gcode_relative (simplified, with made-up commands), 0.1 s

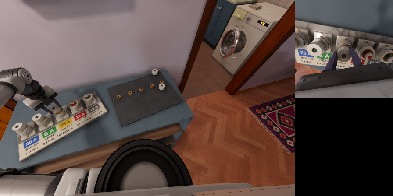R 598 463 892, 0 0 -100, 83 -55 0, 39. Base. Camera 244 -4 1423, 60 -4 -80, -6 -100 0

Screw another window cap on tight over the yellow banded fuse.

G91 G1 X0.5 Y-0.1 Z-0.3 A-0.4 B0.5 C-12.8 S30.6
